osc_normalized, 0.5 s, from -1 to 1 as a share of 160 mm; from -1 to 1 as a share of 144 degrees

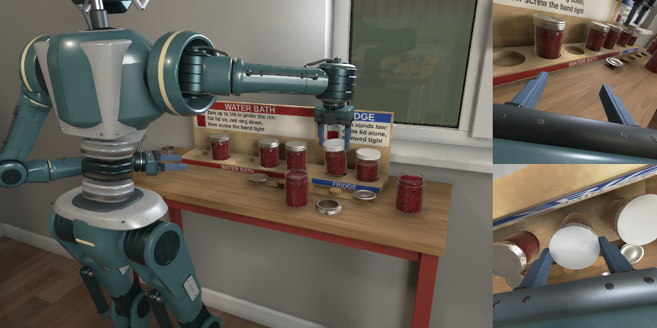R 514 -412 131, 10 -1 -100, -7 -100 0, 71. L 351 74 60, 72 -67 -18, -69 -73 -1, 81. Base. Camera -659 -739 531, 82 45 -36, 47 -88 -5

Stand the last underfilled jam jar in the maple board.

[-0.015, -0.003, -0.032, 0.002, 0.011, 0.000, -0.11, 0.000, 0.000, 0.000, 0.000, 0.000, 0.000, -0.48, 0.000, 0.000, 0.000]
